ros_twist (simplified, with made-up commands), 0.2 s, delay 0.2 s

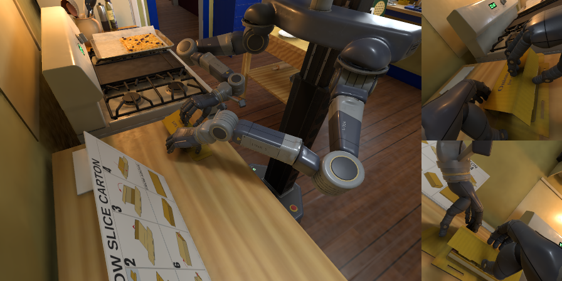R 449 -118 956, 60 -3 -80, 80 -3 60, 31, tips 15 23 125, 21 70 126, 4 69 125, -12 70 122, -27 72 109. L 516 -42 923, -2 -23 -97, -64 75 -16, 71, tips 18 -3 124, 21 -90 125, 4 -89 125, -12 -89 122, -28 -91 108. Base. Camera 756 466 1499, -41 -59 -69, -83 55 2

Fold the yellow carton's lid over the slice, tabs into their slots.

right_twist: {linear: {x: 0.000, y: 0.000, z: 0.000}, angular: {x: 0.00, y: 0.00, z: 0.00}}
right_gripper: {position: 0.032}
right_thumb: {thumb_x: -0.001, thumb_y: -0.005, thumb_z: 0.002}
right_index: {index_x: 0.000, index_y: 0.000, index_z: 0.000}
right_middle: {middle_x: 0.000, middle_y: 0.000, middle_z: 0.000}
right_ring: {ring_x: 0.000, ring_y: 0.000, ring_z: 0.000}
right_little: {little_x: 0.000, little_y: 0.000, little_z: 0.000}
left_twist: {linear: {x: 0.000, y: 0.000, z: 0.000}, angular: {x: 0.00, y: 0.00, z: 0.00}}
left_gripper: {position: 0.056}
left_thumb: {thumb_x: -0.007, thumb_y: -0.001, thumb_z: 0.000}
left_index: {index_x: 0.000, index_y: 0.000, index_z: 0.000}
left_middle: {middle_x: 0.000, middle_y: 0.000, middle_z: 0.000}
left_ring: {ring_x: 0.000, ring_y: 0.000, ring_z: 0.000}
left_little: {little_x: 0.000, little_y: 0.000, little_z: 0.000}
cmd_vel: {linear: {x: 0.000, y: 0.000}, angular: {z: 0.00}}
